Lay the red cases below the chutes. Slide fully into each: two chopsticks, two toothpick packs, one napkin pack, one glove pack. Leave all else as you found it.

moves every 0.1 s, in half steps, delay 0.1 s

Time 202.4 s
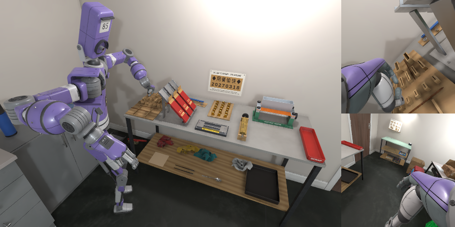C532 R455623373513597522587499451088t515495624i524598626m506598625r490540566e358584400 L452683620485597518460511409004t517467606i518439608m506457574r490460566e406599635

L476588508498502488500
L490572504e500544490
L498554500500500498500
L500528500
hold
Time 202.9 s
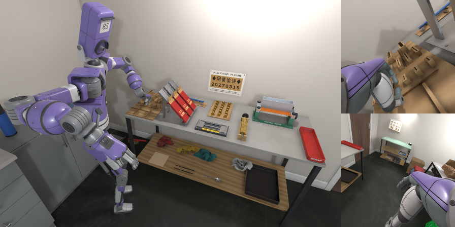C532 R455623373513597522587500451088t515495624i524598626m506598625r490540566e358584400 L446706622496599517461514409004t517467606i518439608m506457574r490460566e401612635

L500500500
hold
L500502500
L500510500
L500520500
L500524500
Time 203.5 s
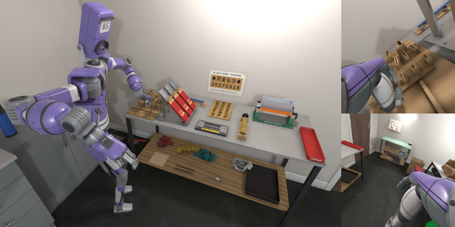C532 R455623373513597522587499451088t515495624i524598626m506598625r490540566e358584400 L446708622496599517461514409004t517467606i518439608m506457574r490460566e402614634

L498526498
L498524498
L500522498t500498500i500503499
L500514500t500495500i501505500
Li501505500
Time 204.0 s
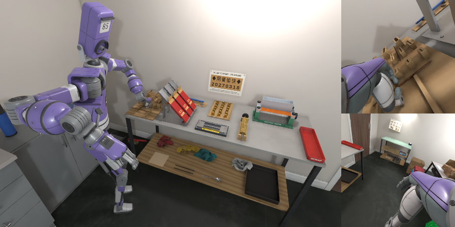C532 R455623373513597522587499451088t515495624i524598626m506598625r490540566e358584400 L446714622496599517461514409003t517466605i518439608m506457574r490460566e404617632

L500506502502498500500t501498501i501505500
Li500505500
Lt500500501i500505500
Lt500499501i500505500
Lt500498501
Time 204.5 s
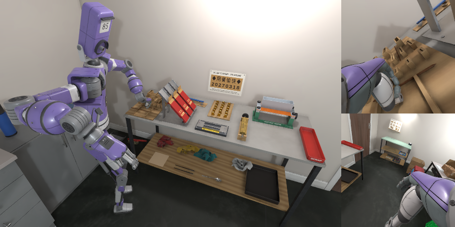C532 R455623372513597522587500451088t515495624i524598626m506598625r490540566e358584400 L446714622496598517462515409000t517462605i519445608m506457574r490460566e404618632

Lt501501500i501502499
L498508500t501498498i501504497m500500498r500500498
Lt501496497i501506496m500500497r500500497
Lt501496499m500500497r500500497
L498504500i501505498m500500497r500500497
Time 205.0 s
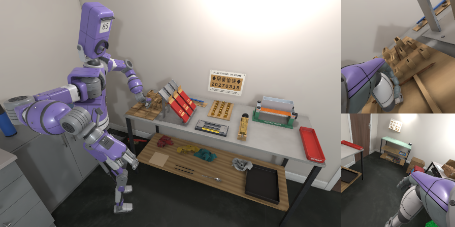C532 R455623372513597522587500451088t515495624i524598626m506598625r490540566e359584400 L446714622497598517462515409000t517462604i519446607m506457572r490460564e404618632

L498496500m500500497r500500497
L498486500
L500470500t501497499i501504498m500500497r500500497
L500454498t500499500i500502499m500500497
L502434500r500499498e482462518
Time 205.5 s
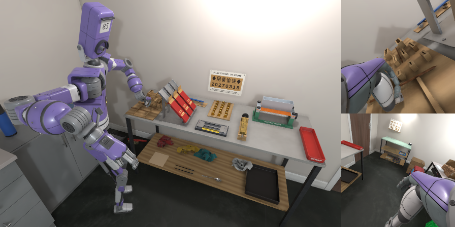C532 R455623373513597522587499451088t515495624i524598626m506598625r490540566e358584400 L446711622496598517461514409000t518462605i519447608m506457568r490460560e403616633

L502418500i500501499m500499499r500498499e476452522
L508406502498500500500t500497499i500503499e468450522
L514400502496500500500e462452520
L522392504494500500500t501496498i501504498m500500499e462452518
L526390506492500500500m500499498r500499499e466454514
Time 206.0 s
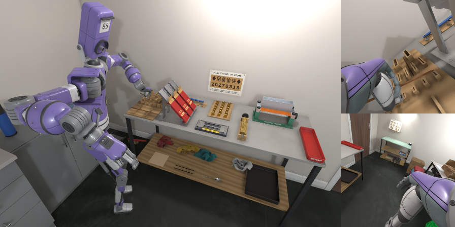C532 R455623373513597522587499451088t515495624i524598626m506598625r490540566e358584400 L447688622497599516461513409000t517462606i519447608m506456566r490458558e395604638

L530388506492502500500t501495497i501505497
L530384506492502500500t500494497r500499498
L530386504492500500500m500500499
L532388504492500500500t500495497
L540392500494500506500t501496498i501504498
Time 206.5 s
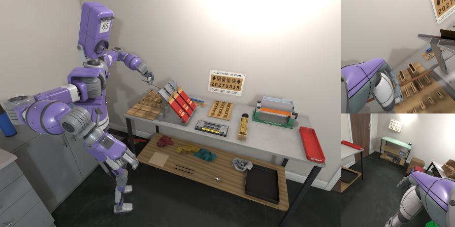C532 R455623373513597522587499451088t515495624i524598626m506598625r490540566e358584400 L456653623497600507460506408000t517462606i519447608m506455563r490457556e387594641

L554402494498500512500e560460486
L582434478508498528500e622456464
L602472462516498542500t500496498e666456434
L606514452520498548500e674458402
L600536454524498548500m500500501r500501501e660466378
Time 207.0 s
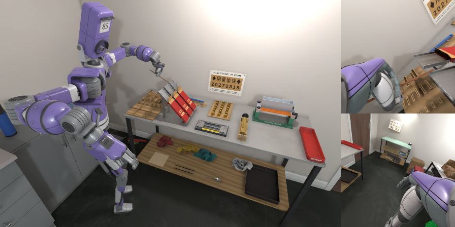C532 R455623373513597522587500451088t515495624i524598626m506598625r490540566e358584400 L475636618473596512461500408000t518462606i519447608m506455563r490457556e411584633

L580544464522498538500e626490380
L558552474516498530500t500495497i500505497m501500500e590520400
L538550484510500522500t501494497i501505497m500500499r500499499
L526544490508502514500i501506497
L512524496504500506500
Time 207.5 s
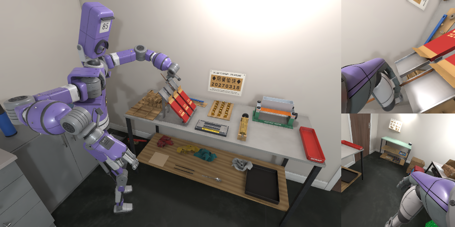C532 R455623373513597522587500451088t515495624i524598626m506598625r490540566e358584400 L492647611444580524462501407000t518462606i519447608m506455563r490457556e442583605

Lt500496498i500504498
Lt500497499i500502499m500500501r500501501
Lm500500502r500501502
Lm500501503r500501503
Lt500497498
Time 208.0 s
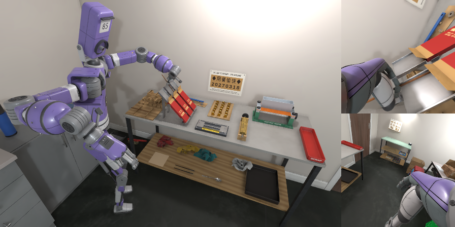C532 R455623373513597522587499451088t515495624i524598626m506598625r490540566e358584400 L492649610443578525462502407000t517462606i519447608m506455564r490457557e444586602

L502500502
hold
hold
L500502500
hold
hold
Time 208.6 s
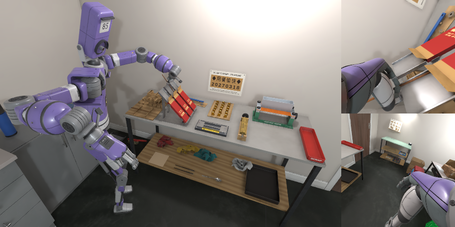C532 R455623373513597522587499451088t515495624i524598626m506598625r490540566e358584400 L493650611443578525462502407000t517462606i519447608m506456566r490458559e444586602

Lt500499499i500501499
Lt500500501i500501500
Lt500501500i500499500
Lt500502500i500498500
Lt500503500i500497500
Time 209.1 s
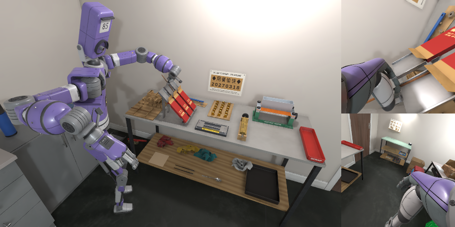C532 R455623373513597522587499451088t515495624i524598626m506598625r490540566e358584400 L493650611443578525462502407000t517462606i519447609m506456566r490458559e444586602

Lt500506500i499493500m500500502r500501503
Lt500504500m500502504r500501505
Lt500502500m500502504r500501505
Lm500501504r500501504
hold
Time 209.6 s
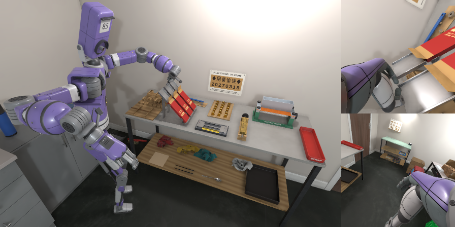C532 R455623373513597522587499451088t515495624i524598626m506598625r490540566e358584400 L493650611443578525462502407004t517467606i518440608m506458569r490459563e444586602

L496488502i500500499m500500502
L488470506m500499502
L470462516500500494500
L440472532496502488500
L416494538492502482500m500499501
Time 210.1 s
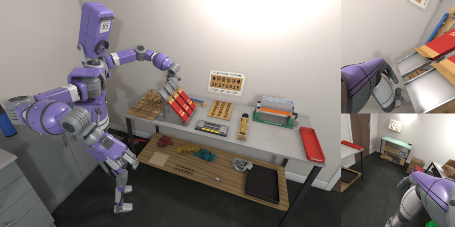C532 R455623372513597522587500451088t515495624i524598626m506598625r490540566e358584400 L490645612445579525462503408004t517467606i518439608m506458573r490460566e441583606

L402524530492502478500m500499501e408492592
L400548514492502476500e412508578
L404562496490500476500e420524564
L408572488490500478500e430534550
L412572484492502478500
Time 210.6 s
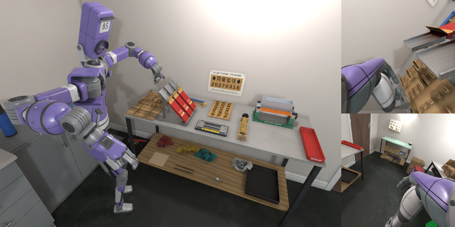C532 R455623373513597522587500452088t515495624i524598626m506598625r490540566e359584400 L465653617464591520461504408005t517467606i518439608m506457574r490460566e418583629

L410578484492502478500
L414576484492502478500
L414576482490502478500
L410578482490502478500e426556520
L414578484492502478500e424564514
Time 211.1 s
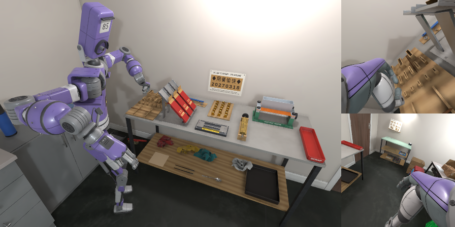C532 R455623373513597522587499451088t515495624i524598626m506598625r490540566e358584400 L442674612485598513460506409005t517467606i518439608m506457574r490460566e400594638

L420580486492502478500e430562504
L438578488494502482500e452550500
L458578492496500488500e478546494
L476570496498500494500
L492554498
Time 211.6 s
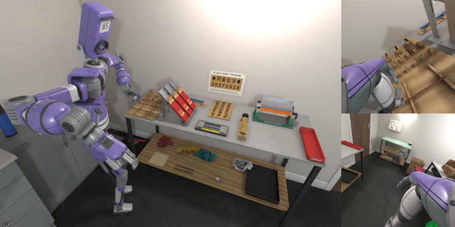C532 R455623373513597522587499451088t515495624i524598626m506598625r490540566e358584400 L424693609501600507460507409005t517467606i518439608m506457574r490460566e385610639

L498536500
L500516500
hold
hold
hold
hold
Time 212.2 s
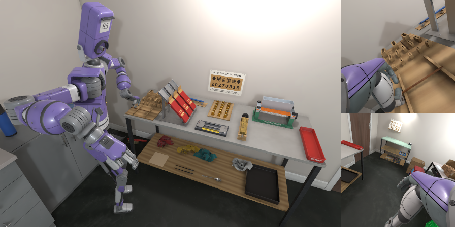C532 R455623373513597522587499451088t515495624i524598626m506598625r490540566e358584400 L422704608503600507460507409005t517467606i518439608m506457574r490460566e388614637

L500510500
L500522500
L500526498
L500526498
L500524498498500500500e500516494
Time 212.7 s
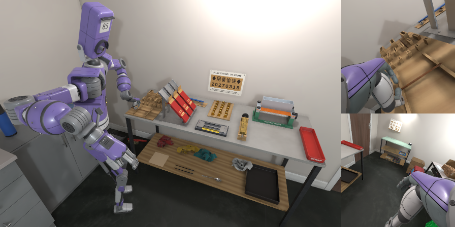C532 R455623373513597522587500451088t515495624i524598626m506598625r490540566e358584400 L422707608503600507460507409005t517467606i518439608m506457574r490460566e389616637

L500522498t500497500i500503500e496516496
L498514500t500495500i500505500e498510496
L500506500e500504498
Li500505500
Li501505500
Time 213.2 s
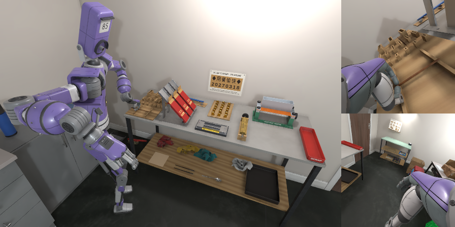C532 R455623372513597522587499451088t515495624i524598626m506598625r490540566e358584400 L423712608503600506460507409000t517463605i519443607m506457574r490460566e389619635

hold
Lt500499501i500502500
Lt501501500
Lt501499499i500502499m500500498r500500498
Lm500500497r500500497
Lt501497499i501504499m500500497
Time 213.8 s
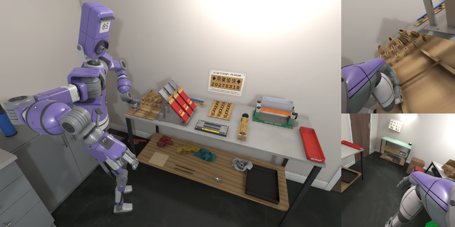C532 R455623372513597522587500451088t515495624i524598626m506598625r490540566e358584400 L423712608503600506460507409000t517462605i519447607m506457574r490460565e389619636

L498494500t501496499m500500497r500500497
L498484500
L500468500t501494498i501505497m500500497r500500497
L502454500i501506497m500500497r500500497
L502436502m500500497
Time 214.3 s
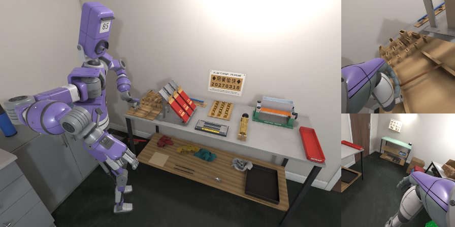C532 R455623373513597522587500451088t515495624i524598626m506598625r490540566e358584400 L422709608503600506460507409000t518462605i520447608m506456569r490460561e387617637

L504418504m500500497r500499498
L514408512
L528406520500500502500m500499498r500499498
L546408532498500502500
L558406540498500502500
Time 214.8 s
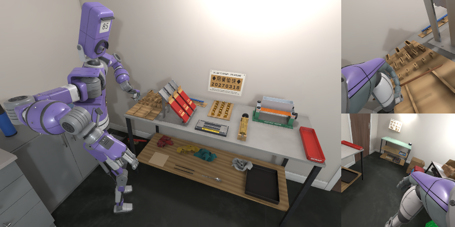C532 R455623373513597522587499451088t515495624i524598626m506598625r490540566e358584400 L425688610503600506460506409000t518462606i520448608m506456565r490459557e378605640

L562406544498500502500m500499499r499498499
L564406544498500502500
L564406546498500502500
L562408544498500504500
L562408544
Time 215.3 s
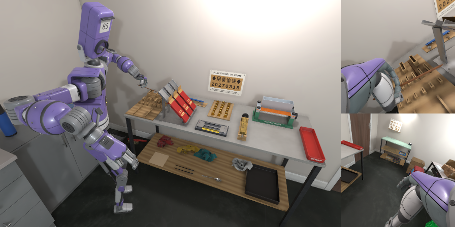C532 R455623373513597522587499451088t515495624i524598626m506598625r490540566e358584400 L442660622500600504460503408000t518462606i520448608m506455563r489456555e372596641

L564410542498500502500
L572414538500502508500e558480498
L584424530504502514500
L602450512510502526500
L616484490514502538500
